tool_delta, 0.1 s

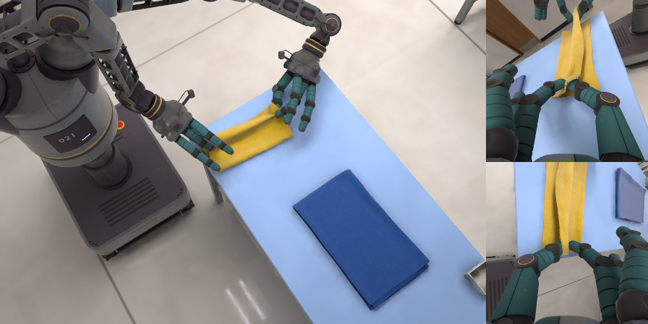R -199 1548 701, 63 75 -19, 45 -56 -70, 0, tips 0 -14 232, 37 124 232, 0 14 236, -37 124 232. L 61 1550 834, -51 48 -71, -46 55 70, 0, tips 0 14 232, 37 -125 232, 0 -13 236, -37 -124 232. Camera 2396, -4 93 37, 100 5 0

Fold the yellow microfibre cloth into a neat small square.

R500498501502500501500t500518492m500471486r500500500 L499502500499500499500t500483492m500528487
